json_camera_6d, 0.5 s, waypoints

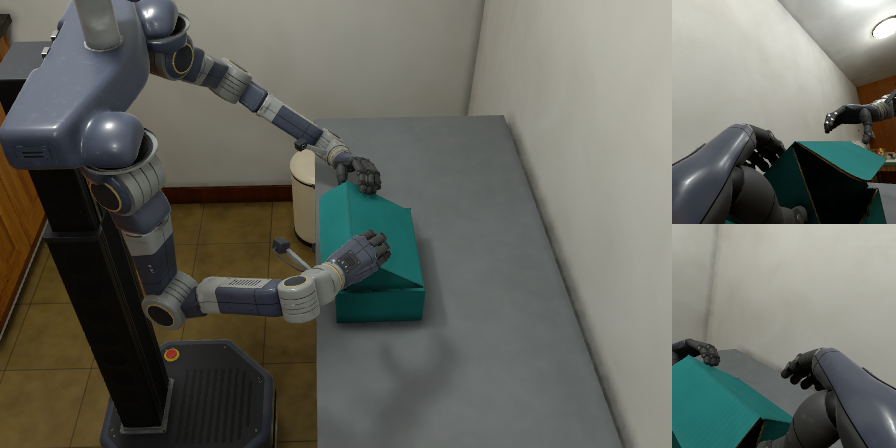R 44 59 1396, 15 5 99, 76 -64 -9, 78, tips 15 0 124, 21 93 126, 4 93 125, -13 94 122, -27 95 107. L 46 -69 1633, 11 91 -41, -54 40 74, 57, tips 15 -11 124, 21 -83 125, 4 -83 125, -13 -83 121, -27 -85 110. Base. Camera 2044, 0 -72 -69
{"right": {"position": [0.044, 0.059, 1.396], "rotation": [-0.626, -0.768, 0.137, 0.765, -0.639, -0.086], "gripper": 0.078, "thumb": [0.015, 0.000, 0.124], "index": [0.021, 0.093, 0.126], "middle": [0.004, 0.093, 0.125], "ring": [-0.013, 0.094, 0.122], "little": [-0.027, 0.095, 0.107]}, "left": {"position": [0.046, -0.069, 1.633], "rotation": [-0.838, -0.138, -0.528, -0.535, 0.399, 0.745], "gripper": 0.057, "thumb": [0.015, -0.011, 0.124], "index": [0.021, -0.083, 0.125], "middle": [0.004, -0.083, 0.125], "ring": [-0.013, -0.083, 0.121], "little": [-0.027, -0.085, 0.110]}, "base": [0.000, 0.000, 0.000]}

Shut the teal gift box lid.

{"right": {"position": [0.039, 0.035, 1.406], "rotation": [-0.460, -0.828, 0.322, 0.874, -0.487, -0.002], "gripper": 0.078, "thumb": [0.015, 0.001, 0.124], "index": [0.021, 0.092, 0.126], "middle": [0.004, 0.093, 0.125], "ring": [-0.013, 0.094, 0.122], "little": [-0.027, 0.095, 0.108]}, "left": {"position": [0.046, -0.069, 1.632], "rotation": [-0.838, -0.138, -0.528, -0.534, 0.400, 0.745], "gripper": 0.055, "thumb": [0.016, -0.012, 0.124], "index": [0.021, -0.080, 0.124], "middle": [0.004, -0.082, 0.125], "ring": [-0.013, -0.083, 0.121], "little": [-0.027, -0.085, 0.110]}, "base": [0.000, 0.000, 0.000]}
